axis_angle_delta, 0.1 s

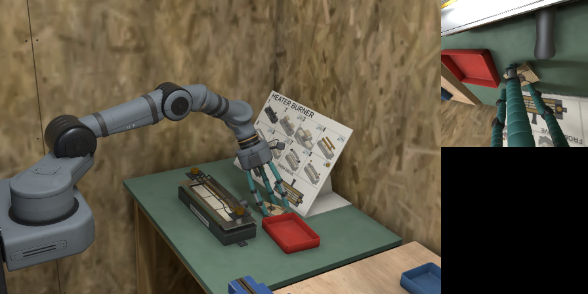R 735 28 29, 24 -42 -88, -44 76 -48, 63. Base. Camera -110 -1090 826, 46 79 -40, 87 -49 3

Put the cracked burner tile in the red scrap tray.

position: 0.0 -0.1 0.6; rotation: -0.01 0.00 1.00 0.3; gripper: 6.1
